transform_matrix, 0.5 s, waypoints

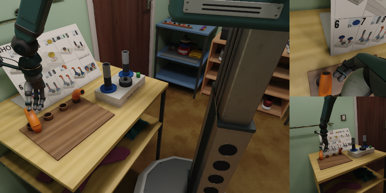R 624 155 97, -8 60 -80, 21 -77 -60, 42, tips 15 18 124, 24 76 126, 6 76 125. Base. Camera 104 637 577, 15 -79 -59, -98 -20 2
matrix: 0.975 0.209 -0.077 0.624 0.213 -0.772 0.599 0.155 0.065 -0.600 -0.797 0.097; gripper: 0.042; thumb: 0.015 0.018 0.124; index: 0.024 0.076 0.126; middle: 0.006 0.076 0.125
base: 0.000 0.000 0.000

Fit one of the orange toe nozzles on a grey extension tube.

matrix: 0.963 0.192 -0.188 0.621 0.266 -0.775 0.573 0.174 -0.035 -0.602 -0.798 0.069; gripper: 0.043; middle: 0.006 0.075 0.125
